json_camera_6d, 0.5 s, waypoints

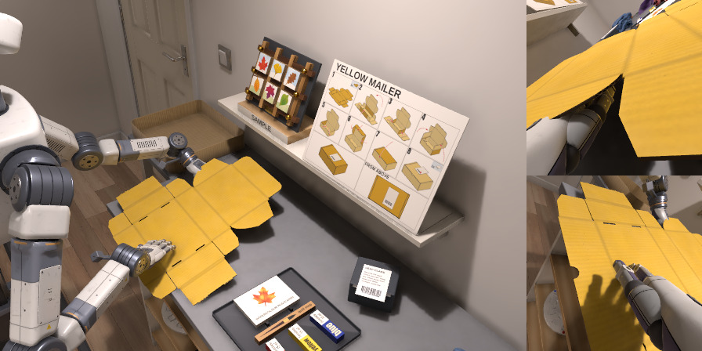R -334 287 1461, 3 74 67, 16 -67 73, 30, tips 56 104 74, 26 143 96, 5 154 102, -18 145 97, -40 123 85. L -187 75 1765, 27 87 41, -78 -6 63, 30, tips 55 -104 74, 27 -144 97, 4 -154 102, -18 -145 98, -40 -123 85. Base. Camera 1899, -1 -81 -58
{"right": {"position": [-0.334, 0.287, 1.461], "rotation": [-0.987, -0.085, 0.137, 0.159, -0.669, 0.726], "gripper": 0.030, "thumb": [0.056, 0.104, 0.074], "index": [0.026, 0.143, 0.096], "middle": [0.005, 0.154, 0.102], "ring": [-0.018, 0.145, 0.097], "little": [-0.040, 0.123, 0.085]}, "left": {"position": [-0.187, 0.075, 1.765], "rotation": [-0.570, 0.484, -0.664, -0.778, -0.057, 0.626], "gripper": 0.030, "thumb": [0.055, -0.104, 0.074], "index": [0.027, -0.144, 0.097], "middle": [0.004, -0.154, 0.102], "ring": [-0.018, -0.145, 0.098], "little": [-0.040, -0.123, 0.085]}, "base": [0.000, 0.000, 0.000]}

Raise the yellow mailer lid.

{"right": {"position": [-0.320, 0.315, 1.495], "rotation": [-0.986, -0.087, 0.144, 0.164, -0.681, 0.713], "gripper": 0.018, "thumb": [0.055, 0.104, 0.074], "index": [0.027, 0.144, 0.097], "middle": [0.003, 0.152, 0.103], "ring": [-0.017, 0.144, 0.098], "little": [-0.040, 0.123, 0.086]}, "left": {"position": [-0.188, 0.075, 1.765], "rotation": [-0.570, 0.484, -0.664, -0.778, -0.058, 0.626], "gripper": 0.030, "thumb": [0.056, -0.104, 0.074], "index": [0.027, -0.143, 0.096], "middle": [0.005, -0.154, 0.102], "ring": [-0.017, -0.145, 0.098], "little": [-0.040, -0.122, 0.085]}, "base": [0.000, 0.000, 0.000]}
